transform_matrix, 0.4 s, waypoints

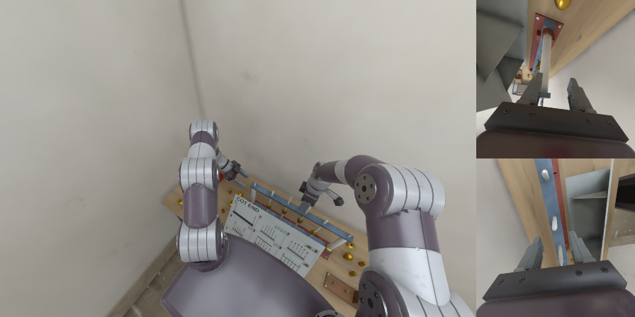R 436 -22 308, -1 -1 -100, -100 1 1, 52. L 444 287 214, 22 -68 -70, 97 22 9, 50. Base. Camera 8 45 974, 55 36 -76, 55 -84 0
right matrix: -0.010 -1.000 -0.008 0.436 -1.000 0.010 -0.006 -0.022 0.006 0.008 -1.000 0.308; gripper: 0.052
left matrix: -0.094 0.971 0.218 0.444 0.696 0.221 -0.684 0.287 -0.712 0.087 -0.697 0.214; gripper: 0.050
base: 0.000 0.000 0.000

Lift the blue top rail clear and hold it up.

right matrix: -0.011 -1.000 -0.008 0.435 -1.000 0.011 0.000 -0.016 0.000 0.008 -1.000 0.282
left matrix: -0.063 0.996 0.062 0.428 0.699 0.089 -0.710 0.267 -0.712 -0.001 -0.702 0.214
base: 0.001 0.000 0.001
